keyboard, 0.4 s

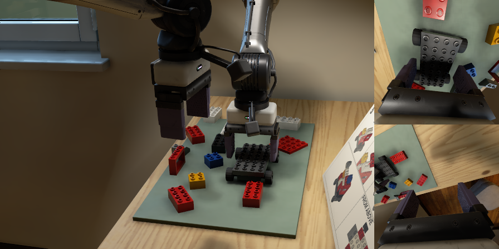R -20 309 767, 0 100 0, -42 0 -91, 84. L 107 482 998, -1 100 0, -96 -1 28, 80. Base. Camera 537, -2 38 92, 100 6 0

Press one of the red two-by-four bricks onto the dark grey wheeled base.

R> d58 f78 w57 q5 x13 L> a59 r19 w66 e4 l1
